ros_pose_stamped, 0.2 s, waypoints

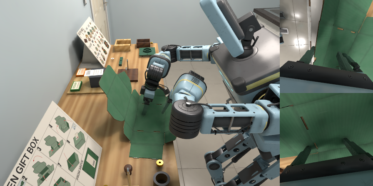R 515 -126 17, 27 -3 -96, 10 99 0, 109. L 391 -9 50, 42 -5 -91, 90 -12 42, 71. Base. Camera 521 814 729, 1 -83 -56, -100 1 -4
right_pose: {position: {x: 0.5151, y: -0.1264, z: 0.0167}, orientation: {x: 0.051, y: 0.989, z: -0.006, w: 0.137}}
right_gripper: {position: 0.1092}
left_pose: {position: {x: 0.3907, y: -0.0090, z: 0.0497}, orientation: {x: 0.734, y: 0.644, z: 0.142, w: 0.161}}
left_gripper: {position: 0.0707}
base: {forward: 0.0000, left: 0.0000, turn_left: 0.000}

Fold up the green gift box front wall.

right_pose: {position: {x: 0.5158, y: -0.1273, z: -0.0032}, orientation: {x: 0.050, y: 0.990, z: -0.002, w: 0.129}}
right_gripper: {position: 0.1096}
left_pose: {position: {x: 0.4102, y: -0.0023, z: 0.0711}, orientation: {x: 0.737, y: 0.652, z: 0.118, w: 0.133}}
left_gripper: {position: 0.0700}
base: {forward: 0.0000, left: 0.0001, turn_left: 0.000}
